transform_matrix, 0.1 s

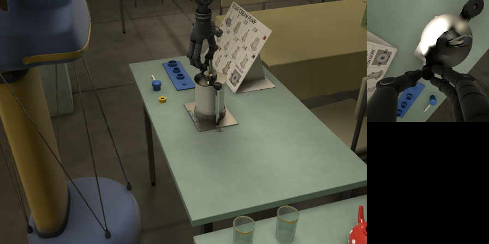R 594 -82 187, -1 1 -100, -80 -60 0, 18, tips 0 -24 176, 15 18 178, -15 16 177. Base. Camera 335 -1521 876, 10 83 -55, 99 -14 -3
matrix: 0.602 -0.798 -0.008 0.594 -0.798 -0.602 0.008 -0.082 -0.011 0.001 -1.000 0.187; gripper: 0.018; thumb: 0.000 -0.024 0.176; index: 0.015 0.018 0.178; middle: -0.015 0.016 0.177
base: 0.000 0.000 0.000

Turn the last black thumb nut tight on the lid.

matrix: 0.217 -0.976 -0.010 0.595 -0.976 -0.217 0.000 -0.084 -0.002 0.010 -1.000 0.188; gripper: 0.004; thumb: 0.000 -0.005 0.169; index: 0.015 0.005 0.173; middle: -0.015 0.006 0.173
